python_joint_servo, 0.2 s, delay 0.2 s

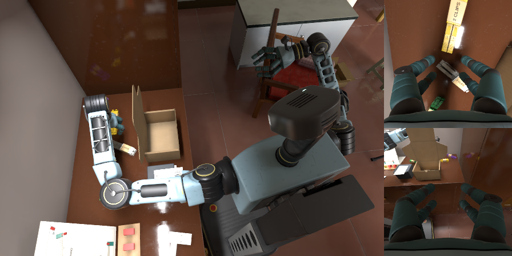R joints 47 42 -9 117 -76 83 -107, 443 -110 262, 22 89 -41, 97 -25 -2, 46, tips 19 -31 131, 19 31 131, -19 31 131, -19 -31 131. L joints 54 81 -39 89 81 -98 94, 456 520 72, 12 5 -99, 0 -100 -5, 46, tips 19 31 131, 19 -31 131, -19 -31 131, -19 31 131. Torso joints 613. Base. Camera -120 355 944, 48 -16 -86, -32 -95 0
right.servo_j([0.821, 0.729, -0.160, 2.042, -1.335, 1.446, -1.873])
right.gripper.move(0.046)
right.move_thumb(0.019, -0.031, 0.131)
right.move_index(0.019, 0.031, 0.131)
right.move_middle(-0.019, 0.031, 0.131)
right.move_ring(-0.019, -0.031, 0.131)
left.servo_j([0.948, 1.420, -0.687, 1.557, 1.411, -1.713, 1.642])
left.gripper.move(0.046)
left.move_thumb(0.019, 0.031, 0.131)
left.move_index(0.019, -0.031, 0.131)
left.move_middle(-0.019, -0.031, 0.131)
left.move_ring(-0.019, 0.031, 0.131)
torso.move(0.613)
base.move(0.000, 0.000, 0.000)

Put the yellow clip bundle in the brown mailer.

right.gripper.move(0.047)
right.move_thumb(0.019, -0.031, 0.130)
right.move_index(0.019, 0.032, 0.131)
right.move_middle(-0.019, 0.032, 0.131)
right.move_ring(-0.019, -0.032, 0.131)
left.servo_j([0.971, 1.370, -0.680, 1.482, 1.386, -1.703, 1.377])
left.move_index(0.019, -0.032, 0.131)
left.move_middle(-0.019, -0.032, 0.131)
left.move_ring(-0.019, 0.032, 0.131)
